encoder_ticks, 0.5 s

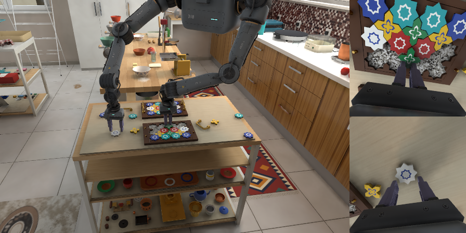R joints 57 26 -105 50 -49 -5 -96, 497 -279 33, 0 0 -100, 54 -84 0, 52. L joints 24 0 -69 66 -58 -63 -12, 287 -73 44, 0 0 -100, 71 -70 0, 15. Torso joints 607. Base. Camera 1217 621 785, -70 -49 -51, -58 81 2
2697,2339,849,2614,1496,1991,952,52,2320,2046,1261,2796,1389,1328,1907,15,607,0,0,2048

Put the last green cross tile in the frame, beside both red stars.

2690,2326,846,2587,1502,2000,944,34,2323,2044,1249,2781,1409,1341,1894,30,607,0,0,2048
